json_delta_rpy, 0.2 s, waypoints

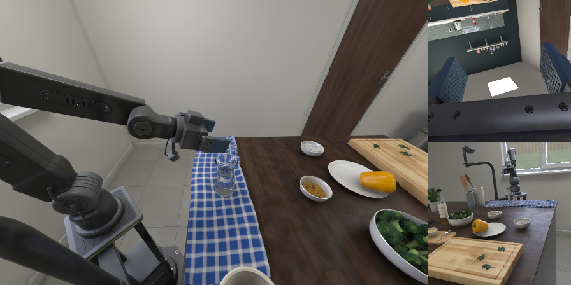R 329 -215 273, 83 -41 -38, 44 90 0, 94. Camera 83 -440 492, 59 55 -59, 69 -73 0

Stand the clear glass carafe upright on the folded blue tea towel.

{"arm": {"position": {"x": -1.7, "y": 1.1, "z": 8.1}, "rotation": {"roll": 0.0, "pitch": -0.1, "yaw": 0.0}}}
